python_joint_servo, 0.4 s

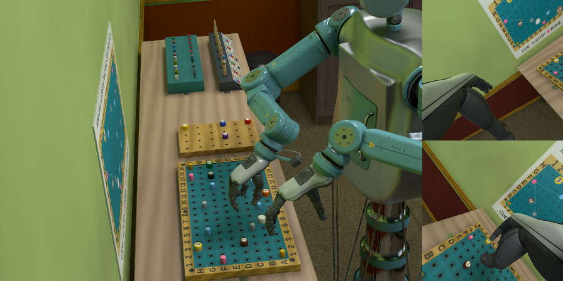R joints 62 9 -84 100 20 -90 81, 446 45 176, 6 0 -100, 99 9 6, 22, tips 15 21 124, 15 73 125, 6 43 74. L joints 88 84 -80 129 66 -69 50, 416 344 328, 0 0 -100, -100 0 0, 96, tips 15 12 123, 21 -106 124, 4 -106 125. Torso joints 439. Base. Camera 815 1382 1189, -18 -84 -51, -97 25 -6
right.servo_j([1.082, 0.153, -1.461, 1.751, 0.353, -1.574, 1.407])
right.gripper.move(0.022)
right.move_thumb(0.015, 0.021, 0.124)
right.move_index(0.015, 0.073, 0.125)
right.move_middle(0.006, 0.043, 0.074)
left.servo_j([1.541, 1.461, -1.403, 2.257, 1.144, -1.206, 0.870])
left.gripper.move(0.096)
left.move_thumb(0.015, 0.012, 0.123)
left.move_index(0.021, -0.106, 0.124)
left.move_middle(0.004, -0.106, 0.125)
torso.move(0.439)
base.move(0.000, 0.000, 0.000)

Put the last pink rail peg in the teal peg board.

finish()
